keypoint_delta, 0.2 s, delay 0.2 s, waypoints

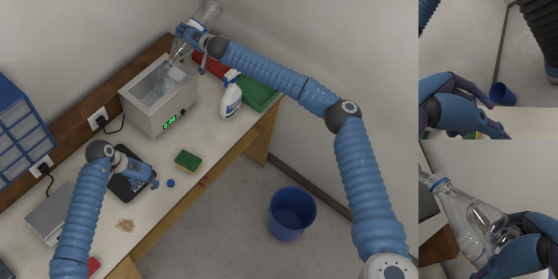R -63 1224 1160, -6 82 57, -81 -37 45, 85, tips 15 -4 145, 22 100 140, 6 91 143, -10 97 138. L -220 1296 572, 0 100 0, -100 0 1, 33, tips 15 -7 144, 15 -75 143, 6 -35 79, -9 -32 70. Camera 2272, 0 86 51, 100 -1 0

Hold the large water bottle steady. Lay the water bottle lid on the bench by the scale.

R499497498489494509514504496t501534502i500480502m500485497r500494500 L500500499505500502496500502t500501500i500500500m500501501r500500499
